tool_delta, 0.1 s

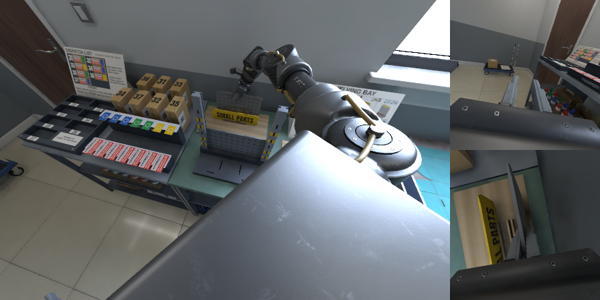R 54 593 770, -41 91 10, 24 0 97, 7. L -502 600 -112, -84 0 54, 54 0 84, 26. Base. Head -41 56. Camera 702, 0 83 56, 100 0 0

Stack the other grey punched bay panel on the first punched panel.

R500500500500500500493 L500500500 B500500500
